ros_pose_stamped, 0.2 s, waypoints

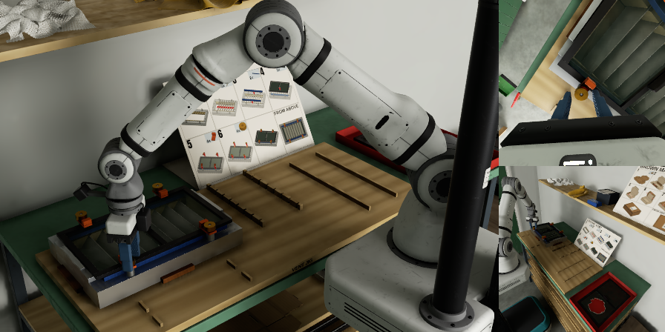R 470 427 101, 1 1 -100, 66 -75 0, 40. Camera -490 947 886, 66 -58 -48, -66 -75 -1
pose: {position: {x: 0.4698, y: 0.4269, z: 0.1011}, orientation: {x: -0.936, y: -0.352, z: -0.005, w: 0.001}}
gripper: {position: 0.0402}

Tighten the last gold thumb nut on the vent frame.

pose: {position: {x: 0.4698, y: 0.4271, z: 0.1010}, orientation: {x: -0.936, y: -0.353, z: 0.000, w: 0.001}}
gripper: {position: 0.0002}
